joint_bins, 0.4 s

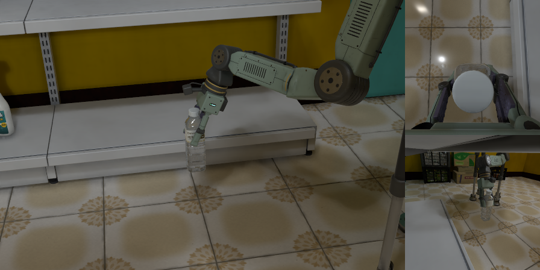R joints 94 -25 -80 94 -3 -77 118, 695 133 265, 29 28 -91, 70 -71 0, 53. Torso joints 437. Camera -121 1214 1007, 52 -71 -48, -82 -58 -2

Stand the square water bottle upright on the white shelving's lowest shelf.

127 126 140 134 125 131 136 92 128
